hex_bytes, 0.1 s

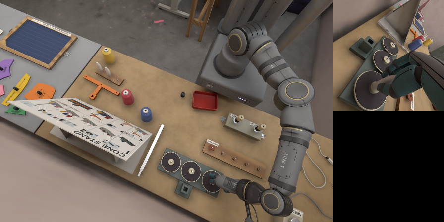R 222 683 -30, -3 100 -2, -85 -1 52, 14, tips 13 26 104, 18 50 105, 3 55 105. Base. Camera 761, 5 93 36, 100 -5 0

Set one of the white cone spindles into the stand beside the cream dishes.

8008008008088046F3C238007DC7FD8018298008008217FF800800800
